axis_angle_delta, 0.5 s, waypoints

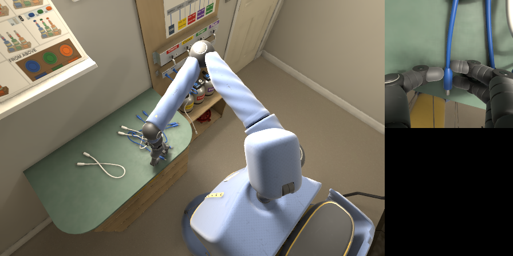R 550 51 802, 1 0 -100, 30 -96 1, 12, tips 0 -20 158, 15 11 160, -15 17 160. Base. Camera 152 232 1950, 32 -36 -88, -69 -72 5

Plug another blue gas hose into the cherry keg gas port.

position: 0.0 0.0 -0.1; gripper: 0.0; thumb: 0.0 1.5 -0.7; index: 0.0 -1.1 -0.7; middle: 0.0 -1.3 -0.6
base: 0.0 0.0 0.0
